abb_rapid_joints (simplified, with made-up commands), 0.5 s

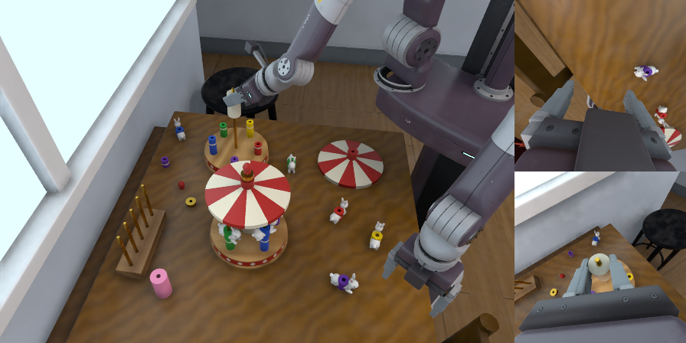R joints 20 0 55 97 -97 40 -37, 394 -461 215, 18 -75 -64, -97 -23 0, 34. L joints -6 31 24 92 0 33 6, 467 144 126, 0 0 -100, 0 -100 0, 94. Torso joints 702. Base. Camera 921 199 829, -46 -50 -73, -73 68 0
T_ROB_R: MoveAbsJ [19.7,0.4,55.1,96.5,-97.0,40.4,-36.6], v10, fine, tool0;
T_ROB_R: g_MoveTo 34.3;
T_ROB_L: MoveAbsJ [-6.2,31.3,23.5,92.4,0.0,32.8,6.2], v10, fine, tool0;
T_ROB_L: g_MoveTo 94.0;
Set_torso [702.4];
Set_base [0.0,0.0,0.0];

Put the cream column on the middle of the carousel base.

T_ROB_R: MoveAbsJ [20.1,11.3,66.1,84.7,-108.6,42.2,-21.7], v200, fine, tool0;
T_ROB_R: g_MoveTo 24.5;
